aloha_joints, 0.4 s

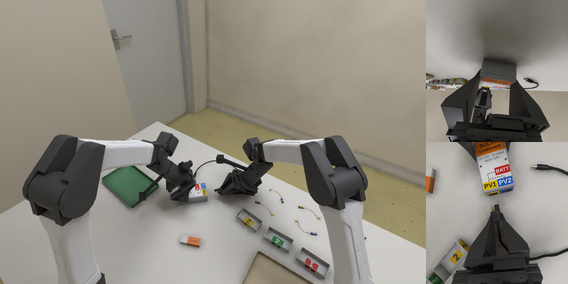R joints 23 37 90 45 57 105, 426 -6 29, -10 56 -83, 98 18 0, 17. L joints 18 16 111 32 60 -53, 411 128 26, 14 -57 -81, 97 24 0, 60. Camera -74 4 657, 78 3 -63, 4 -100 0
[0.313, 0.285, 1.933, 0.556, 1.044, -0.920, 0.80, 0.399, 0.644, 1.566, 0.781, 0.988, 1.834, 0.23]

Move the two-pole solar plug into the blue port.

[0.313, 0.285, 1.933, 0.556, 1.044, -0.919, 0.66, 0.399, 0.644, 1.579, 0.766, 0.988, 1.832, 0.16]
